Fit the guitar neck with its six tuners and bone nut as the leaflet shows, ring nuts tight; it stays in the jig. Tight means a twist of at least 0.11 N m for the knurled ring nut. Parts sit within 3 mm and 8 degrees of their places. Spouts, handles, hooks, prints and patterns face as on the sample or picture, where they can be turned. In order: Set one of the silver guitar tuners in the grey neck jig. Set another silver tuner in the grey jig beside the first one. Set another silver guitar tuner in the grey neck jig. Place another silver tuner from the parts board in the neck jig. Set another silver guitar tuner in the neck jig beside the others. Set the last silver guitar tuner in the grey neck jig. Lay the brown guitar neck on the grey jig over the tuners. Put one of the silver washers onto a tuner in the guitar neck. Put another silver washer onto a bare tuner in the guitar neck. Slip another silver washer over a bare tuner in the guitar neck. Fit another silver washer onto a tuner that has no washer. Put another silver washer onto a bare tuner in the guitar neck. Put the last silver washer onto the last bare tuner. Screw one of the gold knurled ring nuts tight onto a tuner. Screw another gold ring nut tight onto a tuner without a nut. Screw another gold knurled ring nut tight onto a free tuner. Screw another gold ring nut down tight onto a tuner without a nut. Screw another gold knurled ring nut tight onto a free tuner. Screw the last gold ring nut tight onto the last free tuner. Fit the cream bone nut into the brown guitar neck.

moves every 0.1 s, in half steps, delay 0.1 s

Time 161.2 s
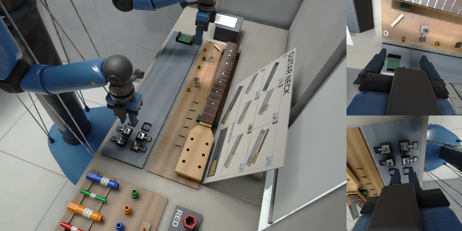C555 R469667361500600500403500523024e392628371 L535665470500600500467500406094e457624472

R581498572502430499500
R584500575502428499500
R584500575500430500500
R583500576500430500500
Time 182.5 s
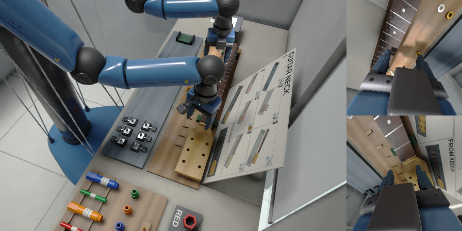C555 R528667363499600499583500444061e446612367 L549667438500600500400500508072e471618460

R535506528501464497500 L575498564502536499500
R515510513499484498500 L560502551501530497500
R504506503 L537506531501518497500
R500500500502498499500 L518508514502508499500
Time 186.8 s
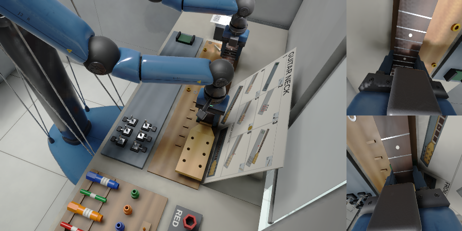C555 R534675368499600500594501466044e455606370 L565675452500600501406500534054e486609464

R482456509 L481456507
R465464515 L464464513
R445476520 L444478518
R432486526 L432488524
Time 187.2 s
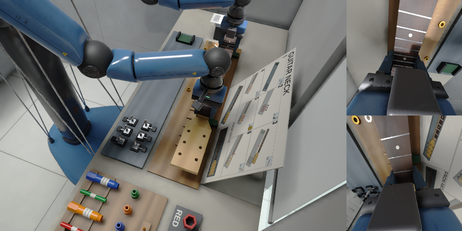C555 R529666370500600500594500466044e451609370 L560666454500600501406500534054e482612465

R425494529 L424496527
R423496530 L424498527
R422498531 L423500528498502501500
R421498529 L422500526
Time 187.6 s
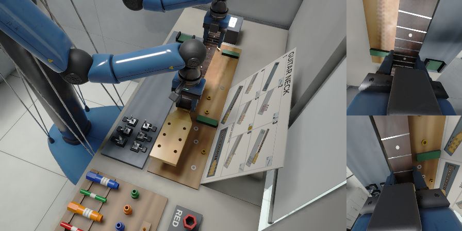C555 R513666376500600500594500466044e436618372 L544665460500600501406500534054e467621468

R423498528 L423500525
R423496530 L424498527
R425496529 L424498527
R427498528 L428500525
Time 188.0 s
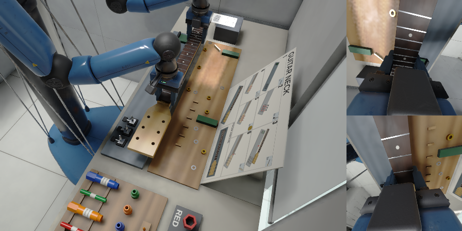C555 R496665382500600500594500466044e421624373 L527665466500600500406500534054e451626471

R440498522 L439500520
R455500517 L454500515
R472502511 L473504508
R487506506500502500500 L490506502
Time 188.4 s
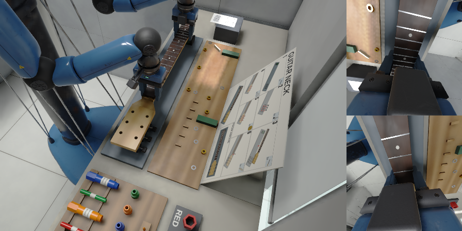C555 R484666387500600500594500466044e409627373 L514666471500600500406500534054e438628472

L498504501
hold
hold
hold
hold
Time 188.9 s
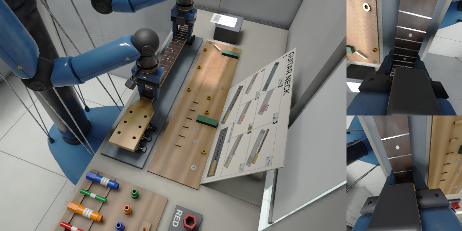C555 R483667387500600500594500466044e407627373 L514667471500600500406500534054e436628472

hold
hold
R500504500 L500504500
R500510500 L498510501500500500500
